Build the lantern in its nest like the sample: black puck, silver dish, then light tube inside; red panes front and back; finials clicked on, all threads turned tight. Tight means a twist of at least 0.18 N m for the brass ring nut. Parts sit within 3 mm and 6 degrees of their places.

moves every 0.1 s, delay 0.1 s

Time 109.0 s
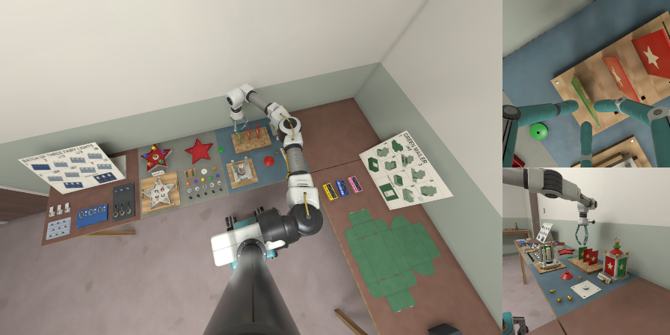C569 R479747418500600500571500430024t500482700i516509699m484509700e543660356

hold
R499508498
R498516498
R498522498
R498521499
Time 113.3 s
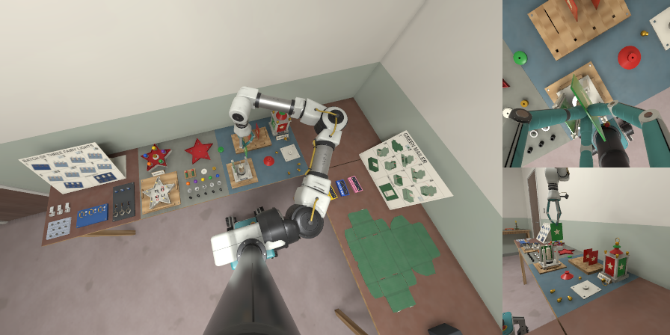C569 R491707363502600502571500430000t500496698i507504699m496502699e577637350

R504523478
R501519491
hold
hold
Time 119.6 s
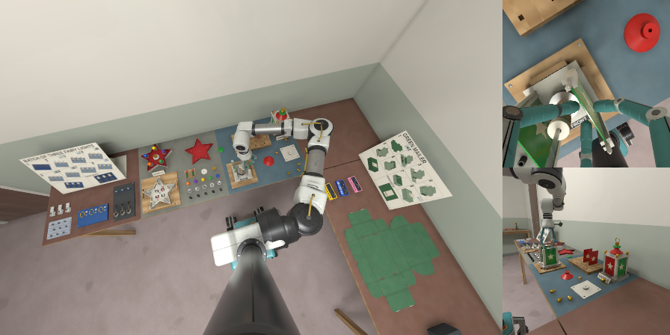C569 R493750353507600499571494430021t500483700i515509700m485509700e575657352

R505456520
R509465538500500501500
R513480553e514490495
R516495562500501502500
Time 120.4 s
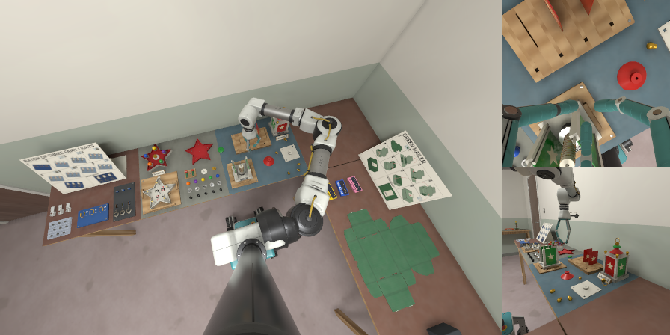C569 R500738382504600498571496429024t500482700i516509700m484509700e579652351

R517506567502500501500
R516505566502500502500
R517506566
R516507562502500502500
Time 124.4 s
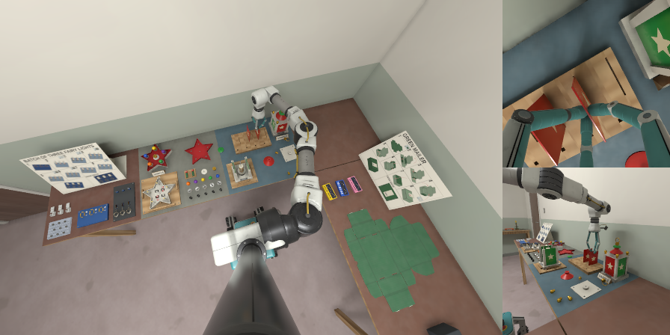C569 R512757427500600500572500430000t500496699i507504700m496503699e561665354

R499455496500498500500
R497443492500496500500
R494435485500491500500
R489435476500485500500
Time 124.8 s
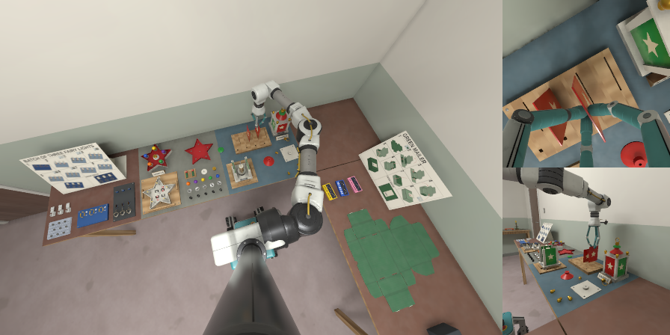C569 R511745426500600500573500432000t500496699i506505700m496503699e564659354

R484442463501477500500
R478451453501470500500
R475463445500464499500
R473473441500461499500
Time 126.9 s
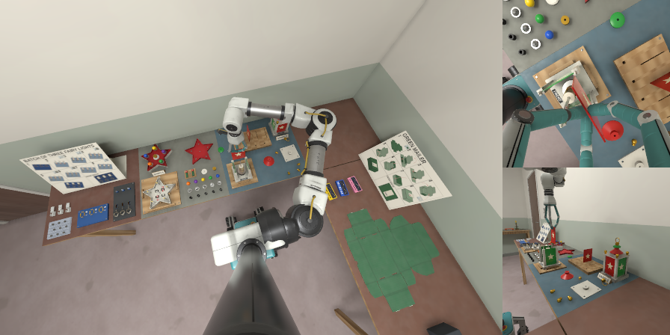C569 R481715361499600503570499571000t500496699i506504700m496503699e570644353

R499500498502499500500
R499500498503499500500
R499501498503499500500
R499500498
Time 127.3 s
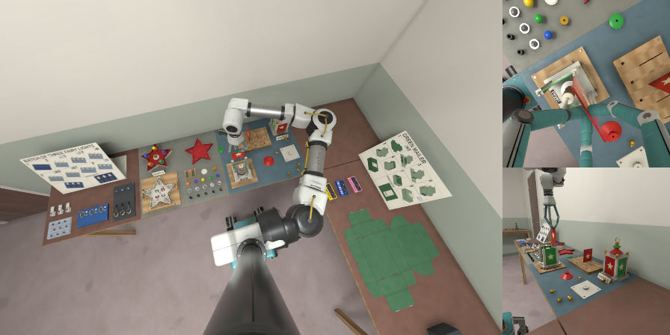C569 R481715361498600506569497572000t500496699i506504700m496503699e570643353

hold
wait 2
R499501499
R499503499
R499505499
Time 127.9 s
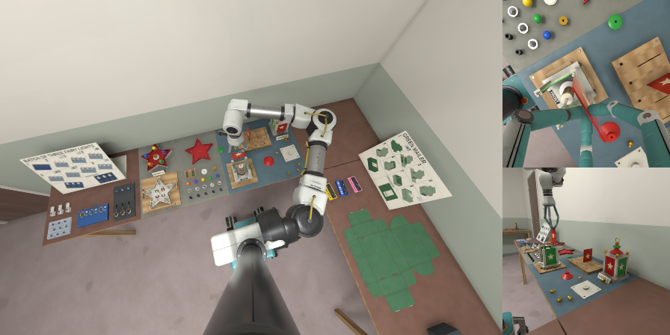C569 R481716361498600507569496572000t500496699i506504700m496503699e570643353

R499505499
R499505498
R499505498
R499505498
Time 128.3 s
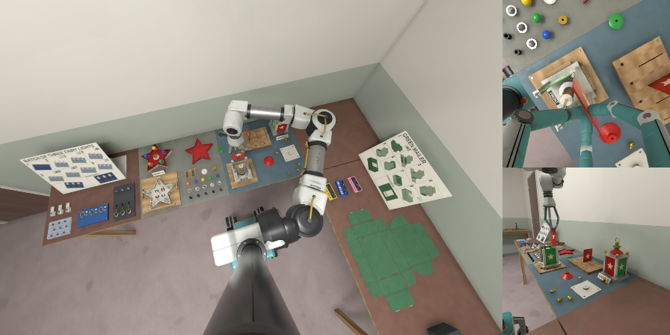C569 R481718361498600507569496572000t500496699i506504700m496503699e570644353

R499505499
hold
hold
R499500498
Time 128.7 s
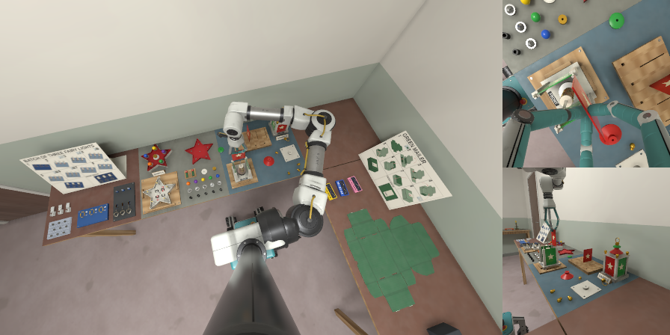C569 R481720361498600507569496572000t500496699i506504700m496503699e570645354

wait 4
R500499499
R500500499
R500501499
R500502498
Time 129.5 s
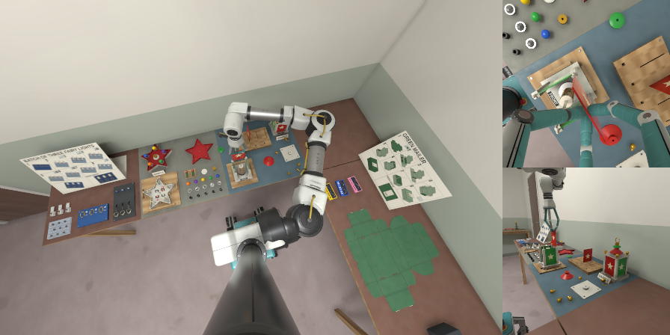C569 R481720361498600507569496572000t500496699i506504700m496503699e570646354

R499502498
R499502498
hold
hold
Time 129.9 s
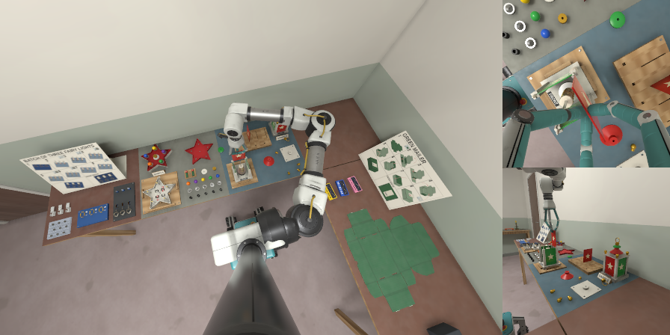C569 R481721361498600507569496572000t500496699i506504700m496503699e570646354

hold
R499505499501500500500
R499512499501500499500
R499520499
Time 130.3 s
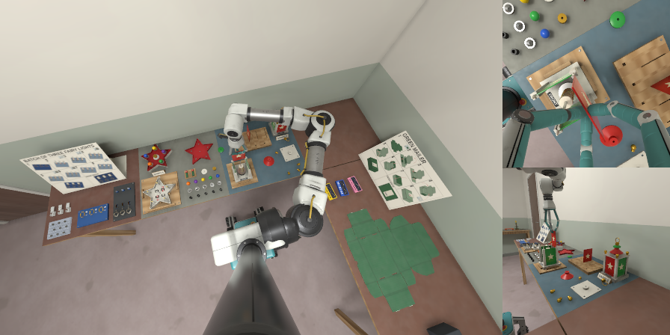C569 R481722361498600507569496572000t500496699i506504700m496503699e570646354

R499523499e499508500
R499527498
R500530499
R500534498
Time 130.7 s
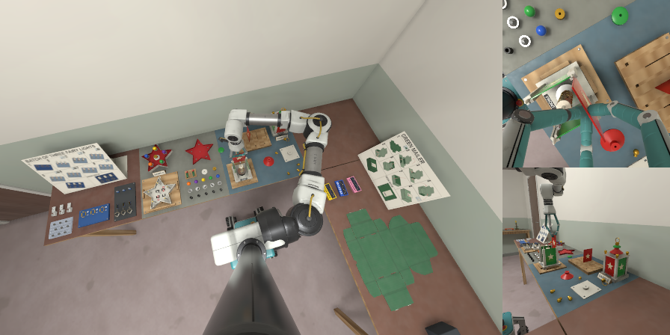C569 R481733361499600507569495572000t500496699i506504700m496503699e569651354

R499533499
R499533499
R499532499
R500530499
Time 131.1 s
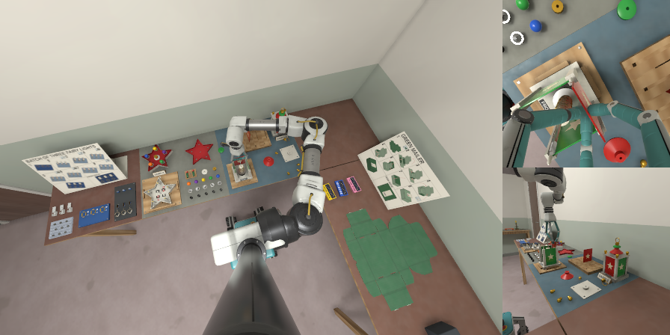C569 R481745361499600507569495572000t500496699i506505700m496503699e568657354

R500525499
R500516499
R499508498
hold
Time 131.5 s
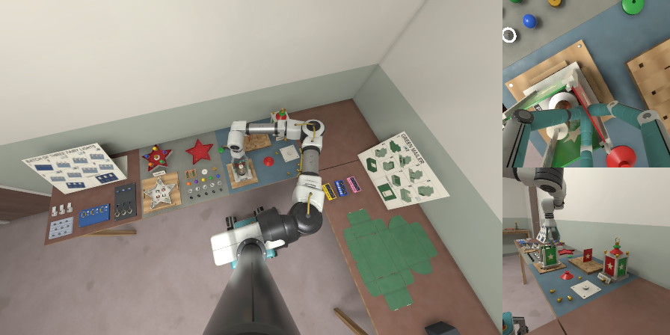C569 R481753361499600507569495572000t500496699i506504700m496503699e568662354

hold
Rt500514494i481488491m517490491
Rt500505498i493496497m506496497
Rt500499500i501500500m499500500
Rt500499500i501500500m499500500
Rt500498500i501500500m499501500
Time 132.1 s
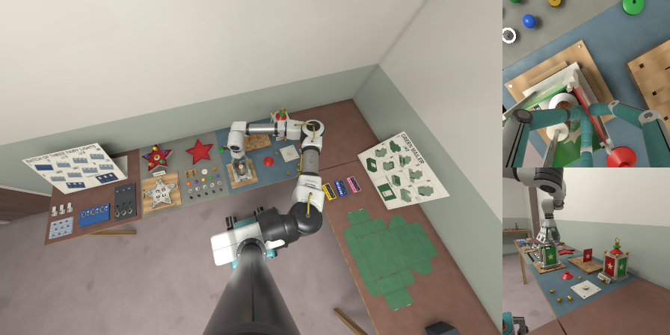C569 R480753361499600507569495572002t500495699i508506700m494504699e568662354

Rt500498500i501501500m498501500
Rt500494500i504502500m496502500
Rt500490500i507504499m493504500
R499498499i505502499
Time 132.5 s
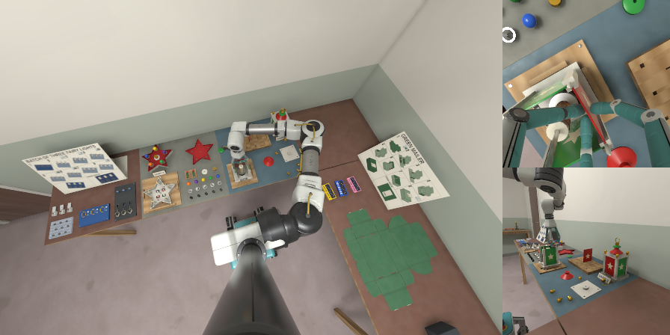C569 R481754361499600507569495572010t500490699i511507700m491505699e568662354

Ri502501499m496502500
Ri499499500
hold
hold
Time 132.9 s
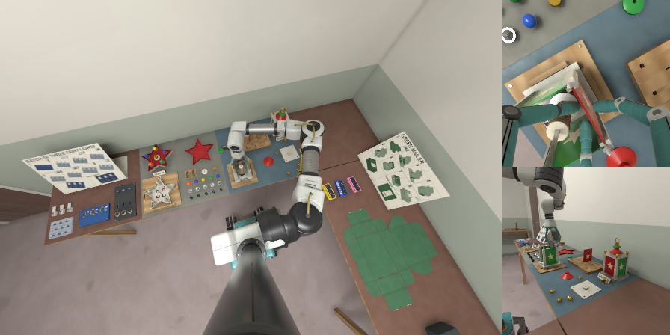C569 R481754361499600507569495572020t500484699i514508699m486508699e568662354

R500487500500501500500t500498500i502501500m498501500
R501476504500502500500
R505472522500506500500
R510477541499511500500
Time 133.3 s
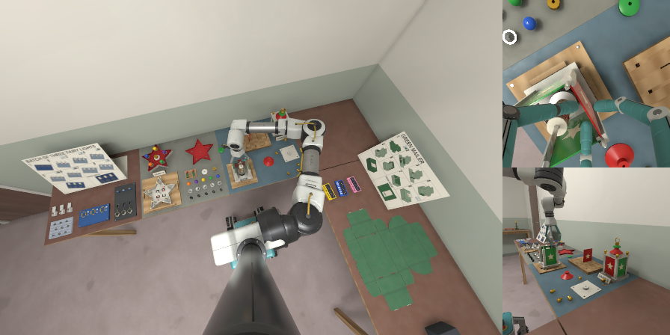C569 R481749362499600507570495571023t500482699i516509699m484509699e568661354

R515486559498515500500
R517493568497517501500
R518498572498518501500
R518499573498518501500
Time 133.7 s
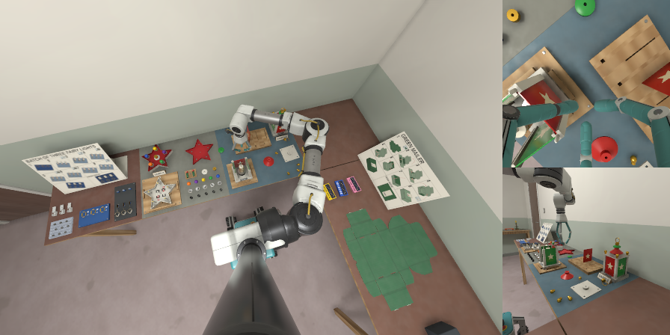C569 R486745382500600504581498559024t500482699i516509699m484509699e570659354

R518499573498518500500
R518499573498518500500
R518500570499518500500
R517503564499517500500
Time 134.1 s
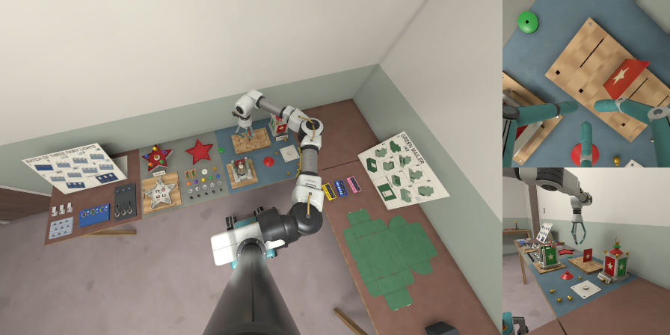C569 R492745407500600501592500540024t500482699i516509699m484509699e565660355

R513510547500513499500
R507517528
R503515512
R501508504501501500500
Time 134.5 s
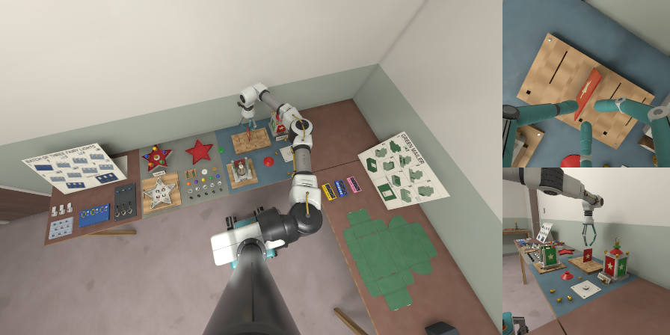C569 R496749422501600499596500527024t500482699i516509699m484509699e555663356

hold
hold
hold
R498508498501500500500e500509500
R497517498e496516500
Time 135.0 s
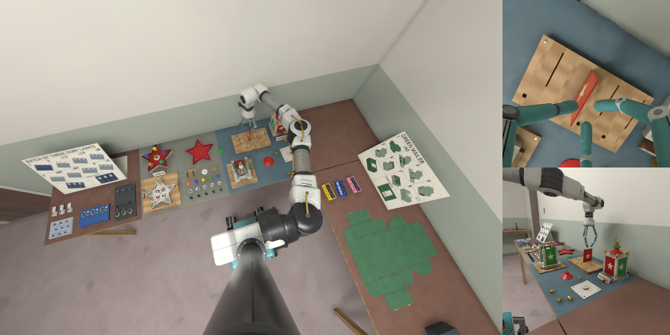C569 R496750423500600500596500526024t500482699i516509699m484509699e554664356

R497523499e494517499
R497521500
R499514499
hold
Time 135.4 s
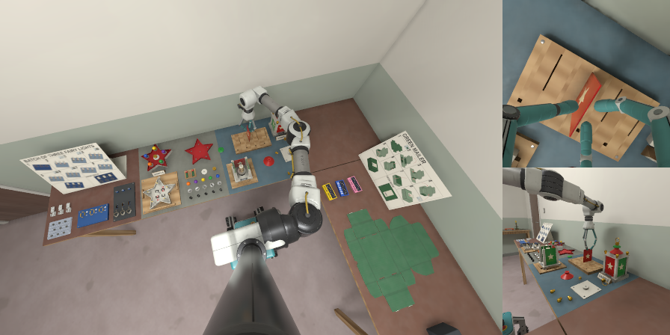C569 R496755423500600500596500526024t500482699i516509699m484509699e553666355

hold
hold
hold
Rt500502500i498499500m502499500
Rt500504500i496498500m504498500
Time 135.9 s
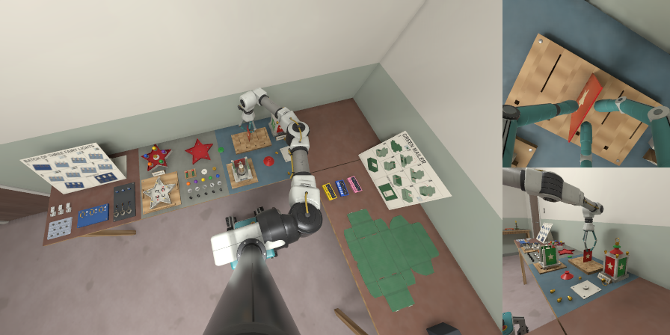C569 R496757423500600500596500526024t500482699i516509699m484509699e553667355

Ri496498500m504498500
Rt500504500i496498500m504498500
Rt500504500i496498500m504497500
Ri496498500m504497500
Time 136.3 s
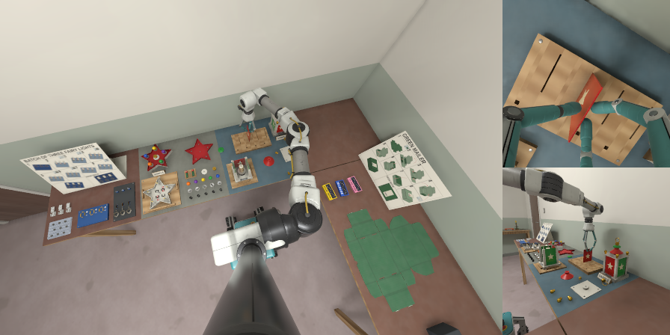C569 R496757423500600500596500526013t500487699i511507699m489507699e553667355

Rt500504500i496498500m504497500
Rt500504500i496497500m504498500
Ri496497500m504498500
Rt500499500i496497500m500500499
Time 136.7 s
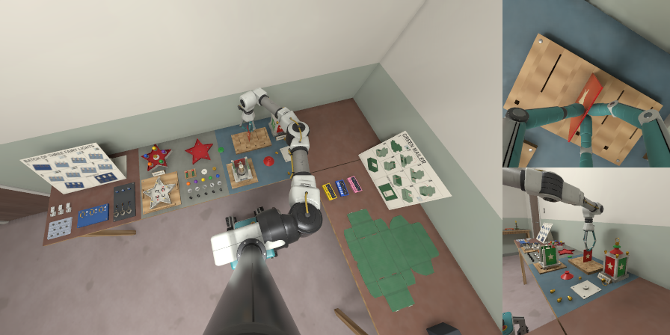C569 R496757423500600500596500526003t500491699i506504700m494504700e553667355

Rt500501500i499499500m501499500
Rt500508497i491494495m510494495
Rt500516494i483490491m519489491
Rt500519492i477486488m524486488
hold
R499498498
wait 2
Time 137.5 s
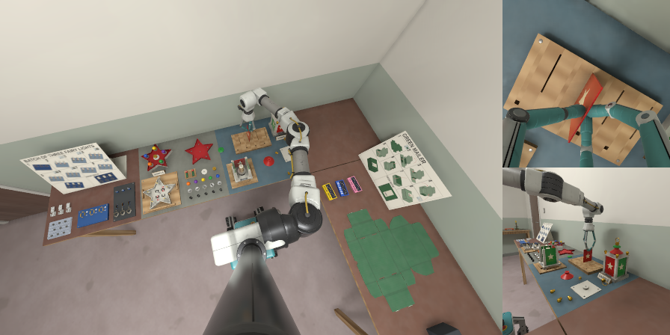C569 R496757423500600500596500526000t500493698i504503699m496503699e553667355

hold
R500487498
R499474496500499500500
R498460485501493500500
R496452470501485500500
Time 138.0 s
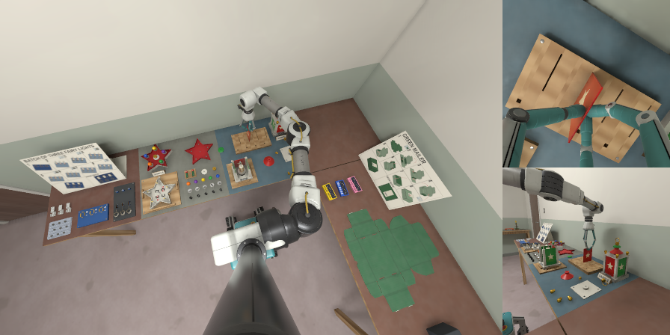C569 R496754422500600500596500527000t500493698i504503699m496503699e554666355

R495451455501477500500
R494452445500471500500
R493455440500469500500
R493456438500467499500
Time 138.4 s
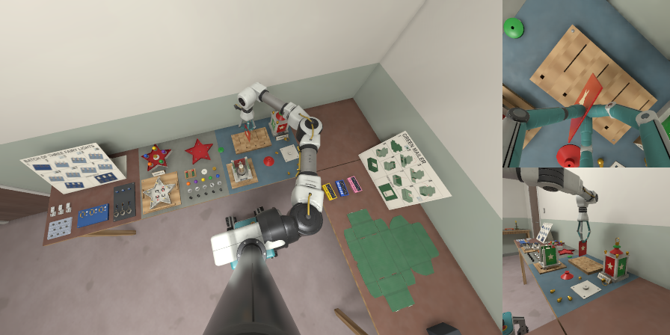C569 R494738411500600502588499548000t500493698i504503699m496503699e565657355

R493455438500467499500
R493455437500467499500
R492456437500467499500
R492456438500467499500
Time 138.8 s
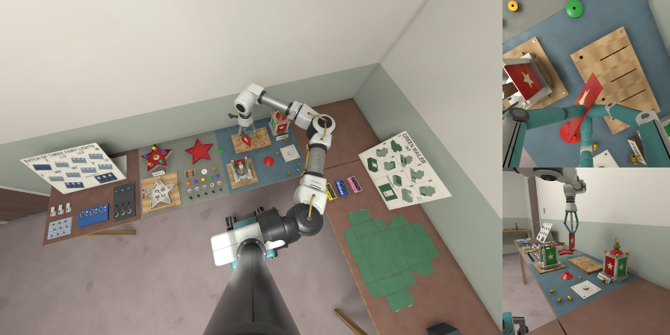C569 R492724390500600503564498577000t500493698i504503699m496503699e574651352

R492456438500467499500
R493456438500467499500
R493458437500467499500e502480497
R493461436500467499500e499481498
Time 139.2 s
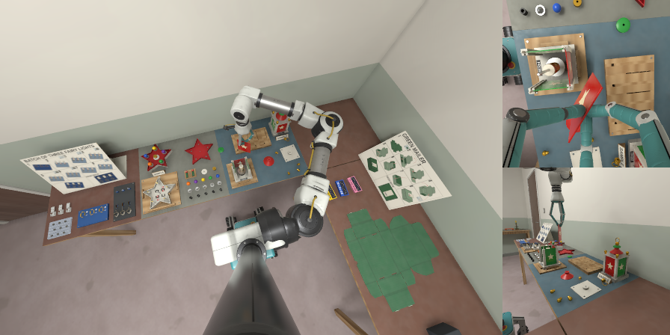C569 R489709370499600504529496595000t500493698i504503699m496503699e577644351

R492474435500466498500e496486500
R492492436500466498500e494496502
R494519449500473499500e495508502
R496539466500482499500
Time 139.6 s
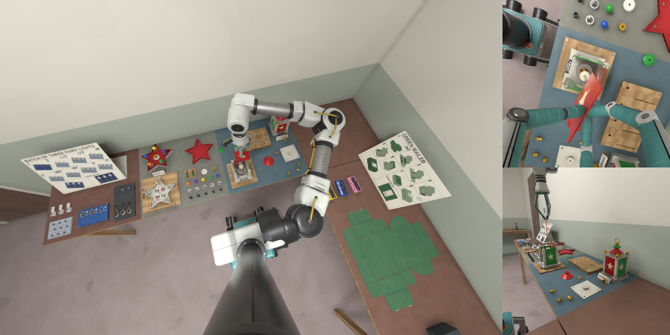C569 R487700349498600505490495599000t500493698i504503699m496503699e575639352

R498545482499491500500
R499538492
R499524496
R499511498500500500500
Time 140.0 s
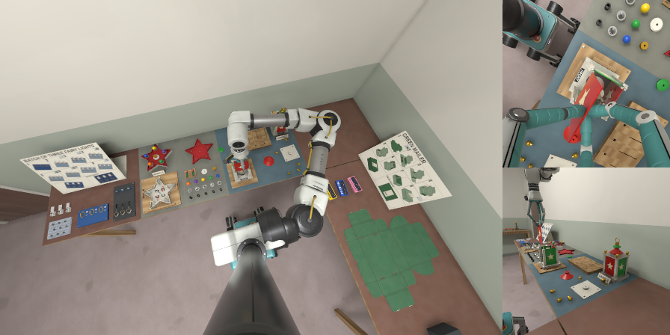C569 R486712340498600505474495596000t500493698i504503699m496503699e574645352

hold
R499499499
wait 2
R499499499
R499501501
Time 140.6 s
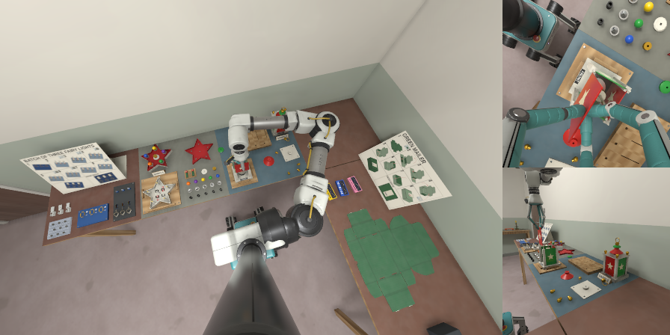C569 R486715340498600504474495596000t500493698i504503699m496503699e574646353

R499503501500499500500
R499505500
R500506499
R500506499
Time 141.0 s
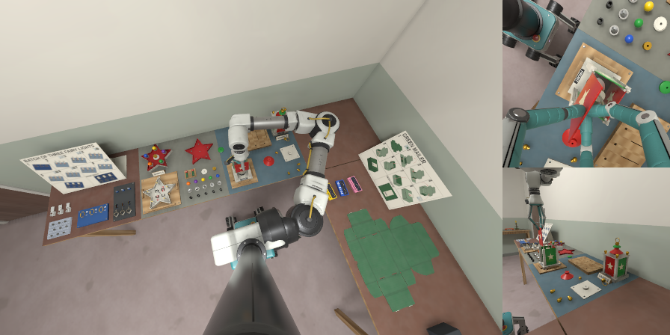C569 R486716341498600504473495596000t500493698i504503699m496503699e574647352

R500506499
R499506499
R499505499
hold
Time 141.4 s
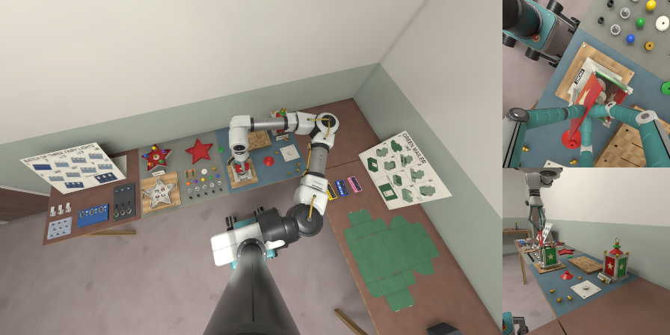C569 R486719341498600504473495596000t500493698i504503699m496503699e575648352

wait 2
R499499498
R499501498
R499502498
R499502498500501500500
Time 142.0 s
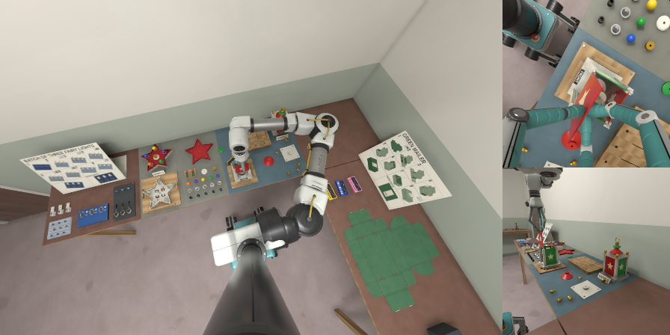C569 R486720341498600504473495596000t500493698i504503699m496503699e575649352

R499502498
R499502499
R499503499
hold
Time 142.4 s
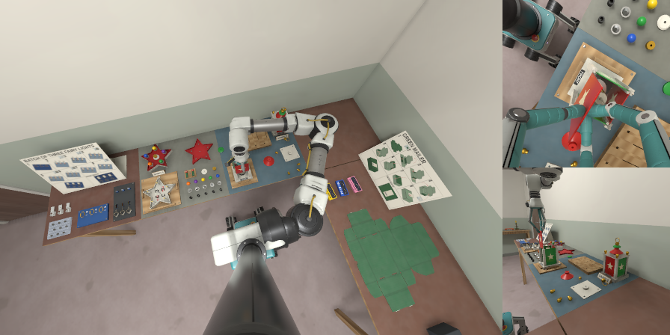C569 R486721341498600504474495596000t500493698i504503699m496503699e575650353

hold
hold
hold
R499505498
R499512498501499500500
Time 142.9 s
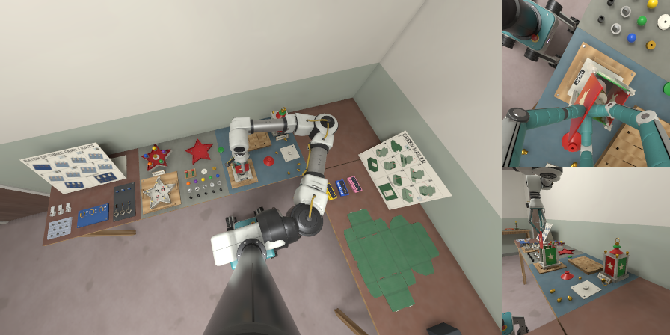C569 R486722341498600504474495596000t500493698i504503699m496503699e575650353

R499519498
R500523499
R500527499
R500530499
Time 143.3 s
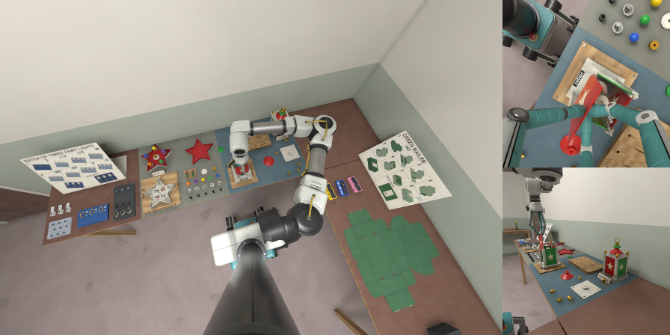C569 R486727341498600505473495596000t500493698i504503699m496503699e574653353

R499532499
R499532499
R499533498
R500532499e501513498
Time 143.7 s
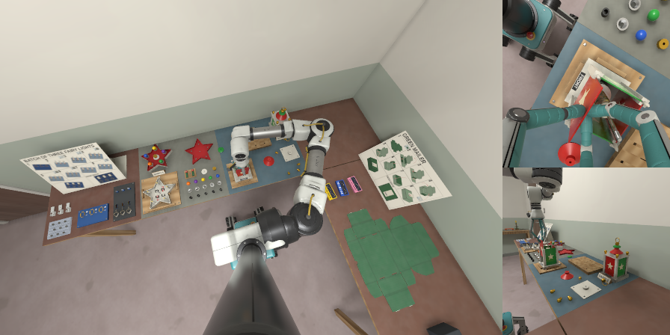C569 R486738341498600505473495596000t500493698i504503699m496503699e574658352

R499529499
R500525499
R499516499
hold
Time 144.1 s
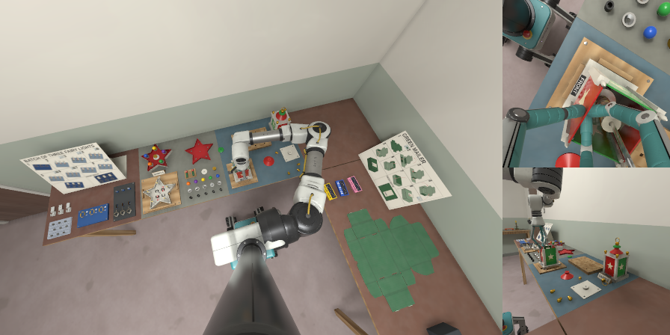C569 R486749341498600505473495596000t500493698i504503699m496503699e574663352

hold
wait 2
Rt500509497i489493495m512493495
Rt500499500i500500501m500500501
Ri501500500m499500500
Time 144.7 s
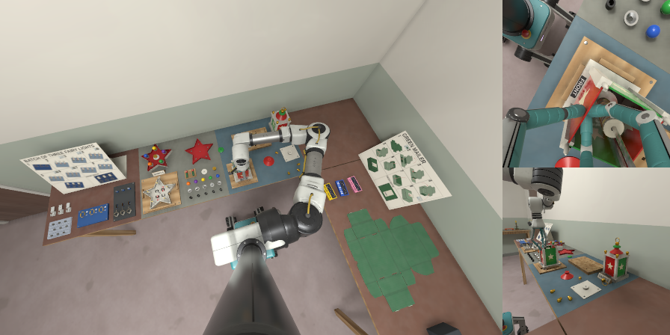C569 R486751341498600505473495596000t500492698i504503699m496503699e574664352

Rt500499500i501501500m499500500
Rt500499499i502501499m499501499
Rt500498499m498501499
Rt500493500i507504500m492504500
Rt500493501
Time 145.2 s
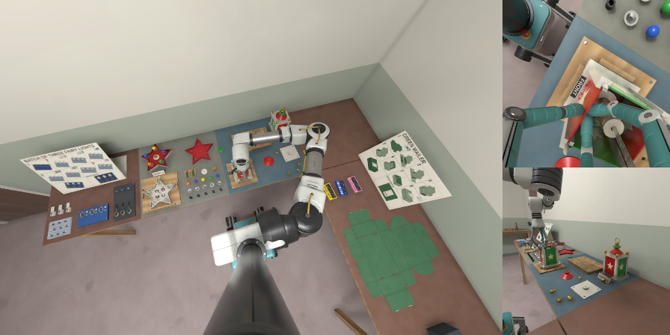C569 R486751341498600505473495596005t500489698i507504699m494504699e574664352

Rt500497502i506503501
Rt500500501
hold
hold
